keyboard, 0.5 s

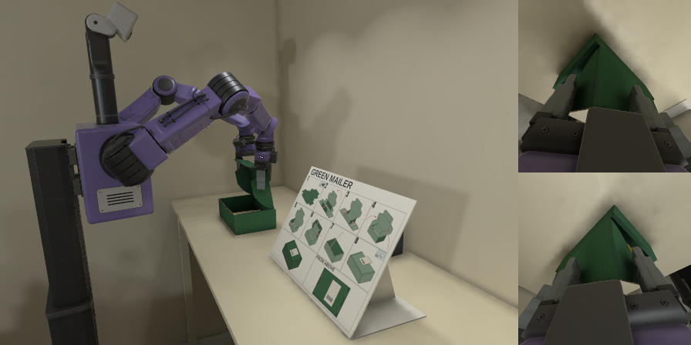R 7 302 1273, -4 99 13, -27 11 -96, 80. L -49 303 1427, 5 99 -13, 81 -12 -57, 81. Base. Camera 476, -1 21 98, 100 4 0

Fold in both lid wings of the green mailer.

R> a38 f48 s18 k2 x1 L> a41 f48 s11 i2 j1 x1
